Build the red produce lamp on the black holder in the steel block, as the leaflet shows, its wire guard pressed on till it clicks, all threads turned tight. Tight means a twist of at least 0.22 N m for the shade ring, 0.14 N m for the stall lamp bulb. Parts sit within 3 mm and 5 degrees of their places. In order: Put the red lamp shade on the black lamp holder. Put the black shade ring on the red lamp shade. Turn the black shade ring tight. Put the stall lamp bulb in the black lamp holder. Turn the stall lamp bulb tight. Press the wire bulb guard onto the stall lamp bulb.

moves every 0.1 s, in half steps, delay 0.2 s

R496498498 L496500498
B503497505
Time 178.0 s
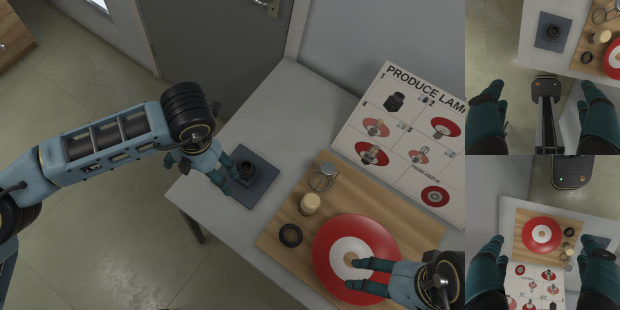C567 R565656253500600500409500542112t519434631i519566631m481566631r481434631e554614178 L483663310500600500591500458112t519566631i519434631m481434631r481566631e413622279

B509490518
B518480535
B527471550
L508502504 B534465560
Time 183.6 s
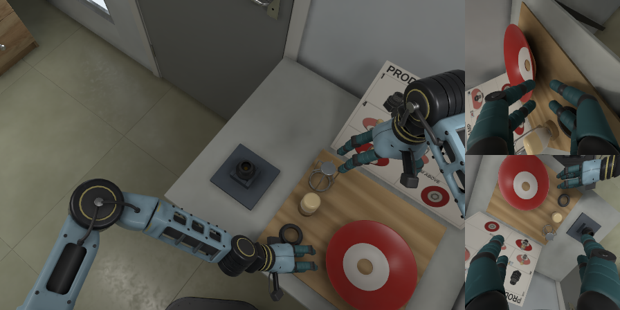C567 R568656311500600500400500508112t519434631i519566631m481566631r481434631e584614238 L544727274579562502438579498020t519518631i519482631m481482631r481518631e434658290

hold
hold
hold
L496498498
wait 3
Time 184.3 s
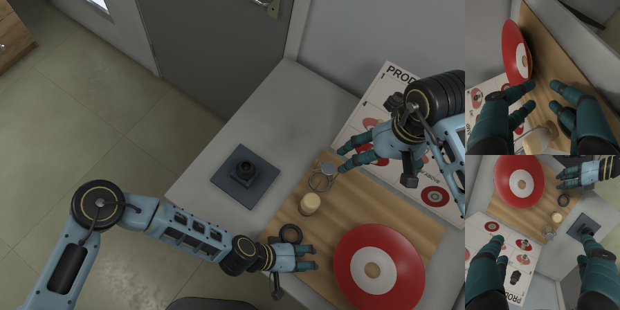C567 R568656311500600500400500508112t519434631i519566631m481566631r481434631e584614238 L544727274579562503439579497020t519518631i519482631m481482631r481518631e434659289

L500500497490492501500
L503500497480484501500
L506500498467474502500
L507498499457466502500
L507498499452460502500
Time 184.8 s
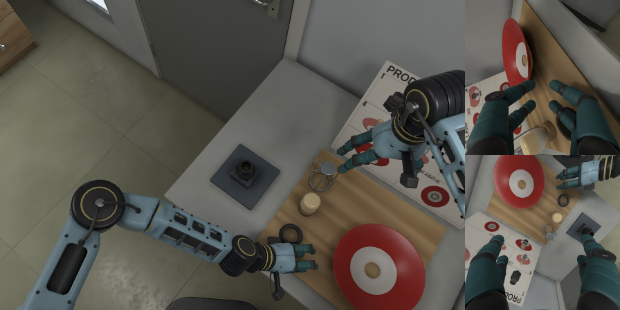C567 R568656311500600500400500508112t519434631i519566631m481566631r481434631e584614238 L544727274578562503438578491020t519518631i519482631m481482631r481518631e434660289

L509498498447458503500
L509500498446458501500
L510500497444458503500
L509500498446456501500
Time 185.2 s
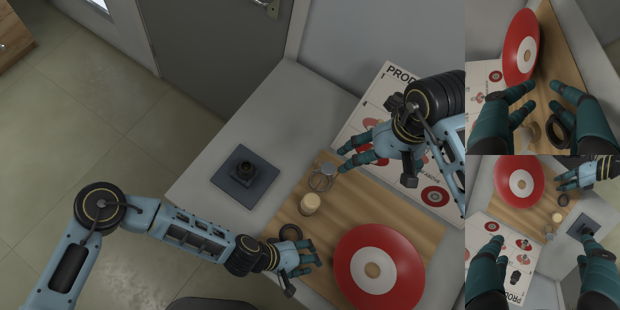C567 R568656311500600500400500508112t519434631i519566631m481566631r481434631e584614238 L546727274577564503442571460020t519518631i519482631m481482631r481518631e434663289

L509498498446456501500
L509500498446456501500
L509500498444458503500
L509500498444458503500
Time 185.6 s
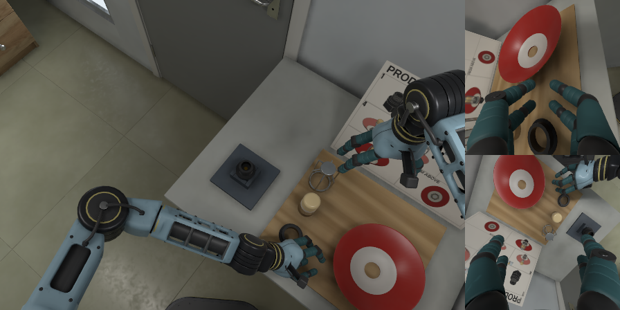C567 R568656311500600500400500508112t519434631i519566631m481566631r481434631e584614238 L548727274576566501456552427020t519518631i519482631m481482631r481518631e434669288

L510498499444456503500
L510498497446456501500
L510500497446456501500
L509500498446458501500
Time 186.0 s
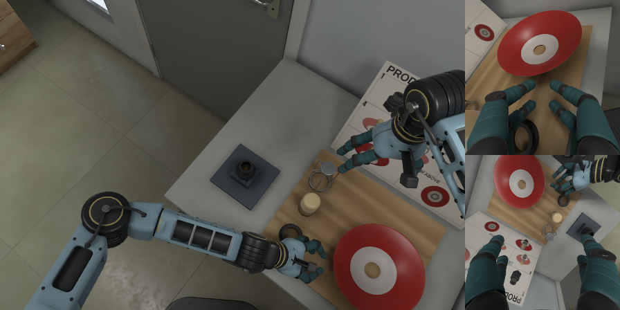C567 R568656311500600500400500508112t519434631i519566631m481566631r481434631e584614238 L550728274574567498476525406020t519518631i519482631m481482631r481518631e435675287

L509500498446458501500
L510500499446456501500
L510498499446456501500
L509498498446456501500
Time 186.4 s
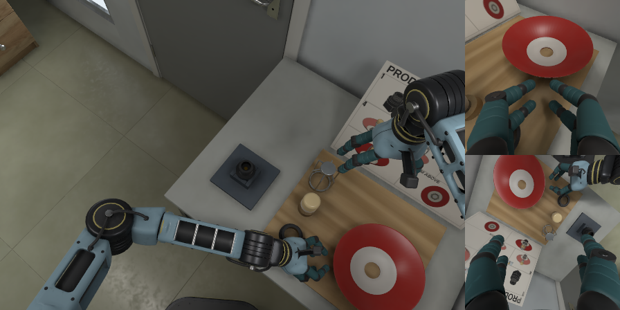C567 R568656311500600500400500508112t519434631i519566631m481566631r481434631e584614238 L551728274574567496497498400020t519518631i519482631m481482631r481518631e435681285

L510500497444458503500
L510500497444458503500
L510500499446456501500
L509500498446456501500
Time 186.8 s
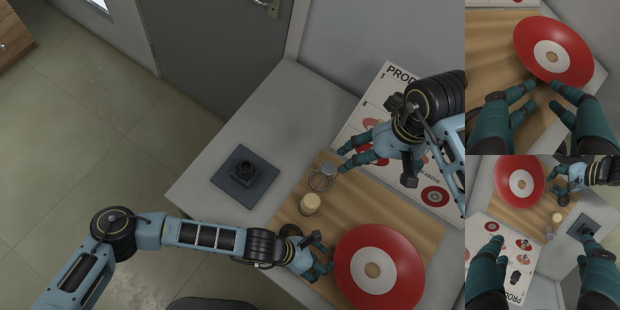C567 R568656311500600500400500508112t519434631i519566631m481566631r481434631e584614238 L553728274575566493524464410020t519518631i519482631m481482631r481518631e436686282

L509500498446456501500
L509500498446456501500
L509500498447458503500
L509500498447458503500
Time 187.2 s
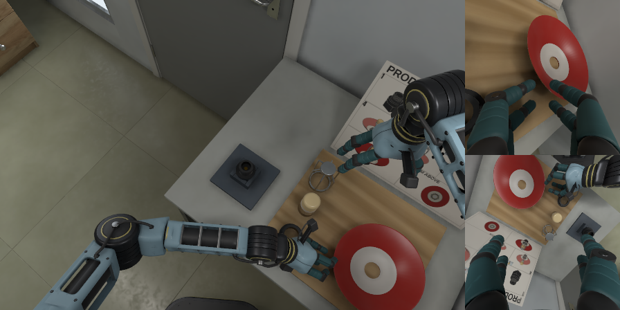C567 R568656311500600500400500508112t519434631i519566631m481566631r481434631e584614238 L555728274576565491544439434020t519518631i519482631m481482631r481518631e437691279

L509500498449460502500
L506498498456464501500
L504498499464472501500
L503498497474480501500
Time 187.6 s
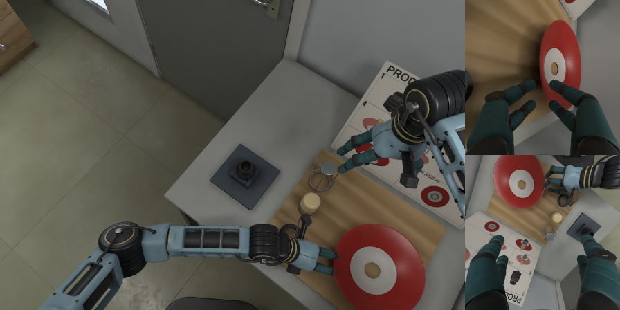C567 R568656311500600500400500508112t519434631i519566631m481566631r481434631e584614238 L557728274577563490556426463020t519518631i519482631m481482631r481518631e438696275

L502500499483486501500
L500498497490492501500
hold
hold
